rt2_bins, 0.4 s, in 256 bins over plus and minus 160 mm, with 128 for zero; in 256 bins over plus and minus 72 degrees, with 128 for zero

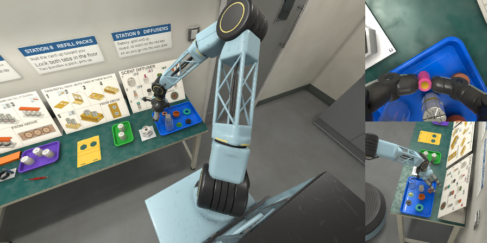R 671 -13 60, 16 13 -98, 77 -63 4, 13, tips 0 -21 158, 30 112 167, 0 15 160, -30 112 167. Camera 6 166 845, 54 -30 -79, -49 -87 0

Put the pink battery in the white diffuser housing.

0 103 171 149 127 128 99 255 128 128 128 128 121 132 128 128 128 128 121 132
